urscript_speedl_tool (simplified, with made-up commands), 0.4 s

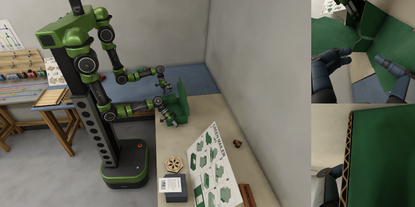R 80 977 936, 59 80 10, -16 0 99, 6, tips 0 -13 128, 12 11 129, -12 9 131. L 29 921 1239, 40 39 -83, -31 91 28, 48, tips 0 33 129, 12 -32 131, -12 -32 131. Base. Camera 992, -6 63 77, 100 10 0

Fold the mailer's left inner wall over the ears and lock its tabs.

right: speedl(in_tool([0.000, 0.000, 0.000, 0.00, 0.00, 0.00]), a=5)
right: rq_move(255)
right: set_thumb([0.000, -0.002, 0.002])
right: set_index([0.000, 0.000, 0.000])
right: set_middle([0.000, -0.003, -0.002])
left: speedl(in_tool([-0.017, 0.056, -0.057, -0.43, 0.15, 0.53]), a=5)
left: rq_move(158)
left: set_thumb([0.000, 0.000, 0.000])
left: set_index([0.000, 0.000, 0.000])
left: set_middle([0.000, 0.000, 0.000])
set_base([0.000, 0.000, 0.000])
